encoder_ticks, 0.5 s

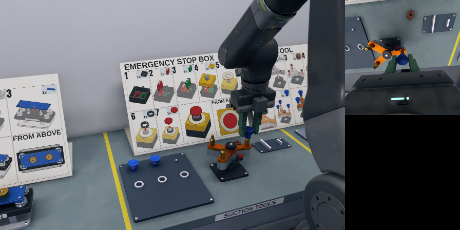R joints 25 31 102 0 46 -1, 401 -232 129, 0 -1 -100, -40 -92 1, 31. Torso joints 510. Base. Camera 8 401 548, 67 -59 -46, -67 -75 -1
2331,2399,3212,2043,2577,2034,31,510,0,0,2048

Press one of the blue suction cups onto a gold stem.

2331,2396,3211,2045,2585,2033,21,508,0,0,2048
